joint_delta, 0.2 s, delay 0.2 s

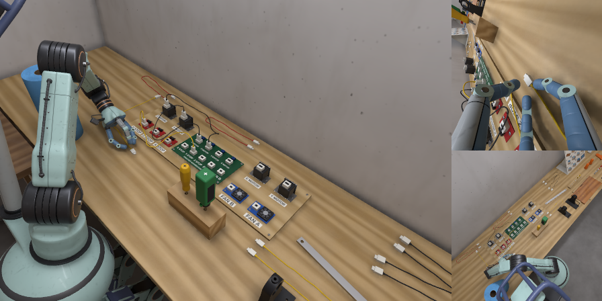R joints -49 29 103 -36 91 -19, 294 177 891, -3 -80 -61, 3 60 -80, 27, tips 0 -21 146, 19 11 147, -19 11 147. Torso joints 153. Base. Camera -105 -660 1679, 55 48 -69, 68 -73 4

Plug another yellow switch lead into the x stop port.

R507494517496488503501t500500500i499500500m500499499
